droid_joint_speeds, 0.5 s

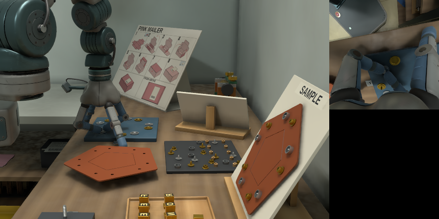R joints 45 -83 27 135 0 17 30, 392 52 2, 0 0 -100, 99 14 0, 6, tips 0 -12 128, 119 0 143, 0 13 128, -119 0 143. Torso joints 578. Base. Camera 81 -976 358, 42 87 -26, 90 -44 0

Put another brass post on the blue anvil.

[0.00, 0.00, -0.01, 0.00, 0.00, 0.01, 0.00, 0.92, 0.000, -0.008, 0.001, 0.010, 0.000, -0.007, 0.000, 0.006, 0.002, -0.009, 0.000, -0.006, 0.000, 0.000, 0.000, 0.000]
